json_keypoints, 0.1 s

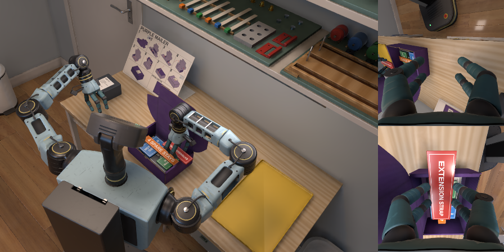R 428 -42 917, -1 -1 -100, -94 33 1, 40, tips 19 -27 131, 19 29 131, -19 29 131, -19 -27 131. L 459 379 947, -17 -48 -86, 29 81 -51, 61, tips 19 39 131, 19 -38 131, -19 -38 131, -19 38 131. Base. Camera -404 -378 2031, 65 23 -73, 41 -91 8
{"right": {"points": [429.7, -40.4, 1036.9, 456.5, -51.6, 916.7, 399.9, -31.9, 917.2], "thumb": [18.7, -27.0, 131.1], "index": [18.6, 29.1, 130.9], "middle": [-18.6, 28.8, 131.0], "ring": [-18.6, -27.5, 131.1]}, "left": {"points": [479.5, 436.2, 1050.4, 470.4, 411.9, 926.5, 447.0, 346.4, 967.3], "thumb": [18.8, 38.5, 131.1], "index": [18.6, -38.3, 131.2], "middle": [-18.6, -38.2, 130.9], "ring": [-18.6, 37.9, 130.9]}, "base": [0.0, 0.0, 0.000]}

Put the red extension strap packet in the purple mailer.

{"right": {"points": [456.8, 45.0, 1036.4, 478.0, 37.7, 916.3, 435.4, 52.6, 916.4], "thumb": [18.7, -20.8, 130.1], "index": [18.6, 19.4, 128.9], "middle": [-18.6, 18.5, 129.0], "ring": [-18.6, -17.7, 129.2]}, "left": {"points": [479.5, 436.2, 1050.3, 470.4, 411.9, 926.3, 446.9, 346.2, 967.3], "thumb": [18.8, 39.0, 130.9], "index": [18.6, -38.4, 131.1], "middle": [-18.6, -38.3, 130.9], "ring": [-18.6, 37.2, 131.0]}, "base": [-0.1, 0.1, 0.000]}
